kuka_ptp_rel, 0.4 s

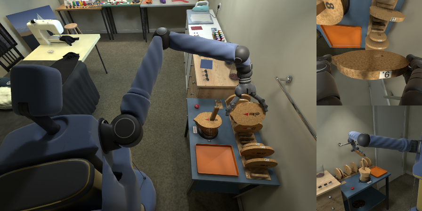R joints 109 25 83 103 54 38 -132, 142 -928 331, -57 -5 -82, -16 -97 17, 152, tips 0 -107 166, 15 108 167, -15 100 171. Torso joints 618. Base. Camera -281 -339 1060, 63 -9 -77, -20 -98 -5

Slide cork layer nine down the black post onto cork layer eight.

PTP_REL {A1 -13.01, A2 -8.50, A3 1.70, A4 -2.01, A5 -3.80, A6 18.21, A7 -1.54}
SET_index({index_x 0.0, index_y -1.0, index_z 0.0})
SET_middle({middle_x 0.0, middle_y 1.1, middle_z -1.0})
